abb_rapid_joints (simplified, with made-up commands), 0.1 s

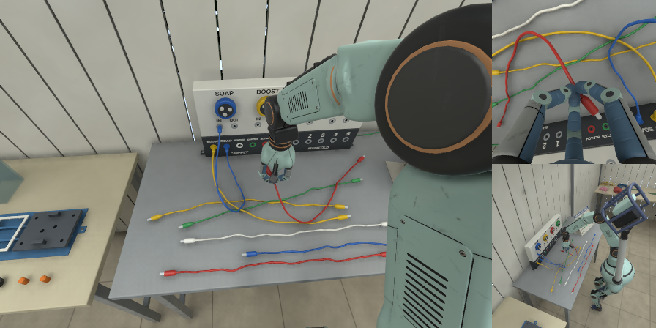R joints -10 18 107 -3 46 -29, 454 72 139, 3 -2 -100, 75 66 1, 0, tips 0 -5 147, 11 4 146, -6 4 148. Torso joints 278. Base. Head -6 49. Camera 50 202 676, 66 -7 -75, -10 -99 0
MoveAbsJ [-9.6,17.9,106.8,-3.4,46.1,-29.4], v10, fine, tool0;
g_MoveTo 0.0;
Set_thumb [0.0,-4.9,147.0];
Set_index [10.5,3.9,146.4];
Set_middle [-5.5,3.9,147.6];
Set_torso [278.0];
Set_base [0.0,0.0,0.0];
Set_head [-5.8,48.8];

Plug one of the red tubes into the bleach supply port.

MoveAbsJ [-7.6,25.0,98.9,-2.6,45.3,-23.3], v400, fine, tool0;
g_MoveTo 6.1;
Set_thumb [0.0,9.5,138.6];
Set_index [-8.0,-4.4,135.5];
Set_middle [12.9,-7.2,134.5];
Set_base [-0.1,0.0,0.0];
